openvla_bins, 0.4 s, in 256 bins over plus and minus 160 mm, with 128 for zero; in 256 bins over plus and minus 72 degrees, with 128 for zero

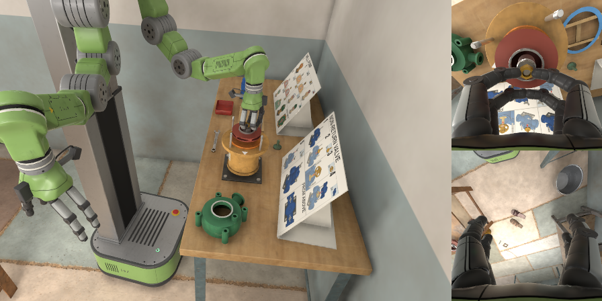R -353 143 649, -5 78 62, 92 28 -28, 126, tips 18 -74 147, 18 74 147, -18 74 147, -18 -74 147. L 98 -86 1116, 2 80 60, 41 -56 73, 13, tips 19 14 130, 18 -15 131, -18 -6 127, -18 6 127. Base. Camera 836, 5 -78 -62

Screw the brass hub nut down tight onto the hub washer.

128 128 128 128 128 128 255 128 128 128 128 128 128 128 128 128 128 128 128 118 132 123 124 197 183 0 128 132 132 128 122 133 128 123 133 128 134 134 128 128 128
